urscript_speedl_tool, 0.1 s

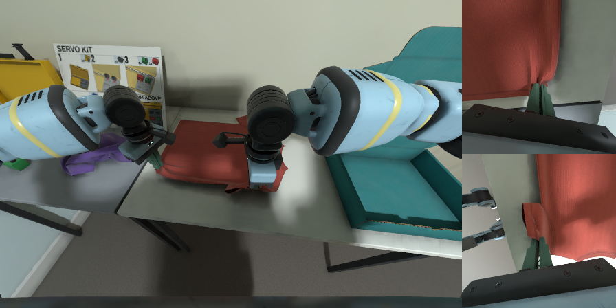R 60 352 208, 0 100 0, 1 0 100, 4. L -234 392 301, -1 100 1, -45 0 -89, 3. Base. Head 0 49. Camera 425, 0 75 66, 100 0 0

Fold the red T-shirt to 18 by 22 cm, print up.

speedl(in_tool([0.000, 0.056, -0.044, 0.00, 0.00, 0.08]), a=5) # right
rq_move(240) # right
speedl(in_tool([-0.006, -0.012, -0.019, 0.00, 0.00, -0.22]), a=5) # left
rq_move(242) # left
set_base([0.000, 0.000, 0.00])
set_head([0.00, 0.00])
